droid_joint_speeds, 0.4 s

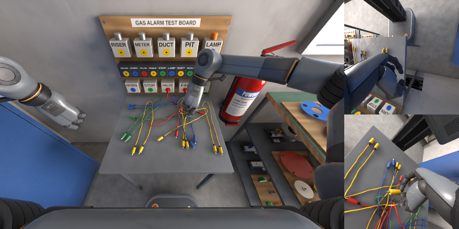R joints 88 60 -90 89 -53 76 51, 513 -83 876, 34 16 -93, -90 33 -28, 0, tips 16 36 107, 24 51 109, 6 45 63, -14 43 56. L joints 89 126 -90 125 -69 70 57, 407 371 945, 62 31 -73, 44 63 64, 6, tips 17 -30 107, 25 -62 109, 6 -44 75, -13 -40 67. Torso joints 530. Base. Head 0 50. Camera 127 0 1281, 65 0 -76, 0 -100 0

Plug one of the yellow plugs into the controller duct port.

[0.00, 0.02, 0.22, 0.04, -0.36, -0.16, -1.09, 1.00, 0.000, 0.000, 0.000, 0.000, 0.000, 0.000, 0.000, 0.000, 0.000, 0.000, 0.000, 0.000, 0.00, 0.00, 0.00, 0.00, 0.00, 0.00, 0.00, 0.93, 0.000, 0.000, 0.000, 0.000, 0.000, 0.000, 0.000, 0.000, 0.000, 0.000, 0.000, 0.000, 0.001, 0.000, 0.000, 0.000, 0.00, 0.00]
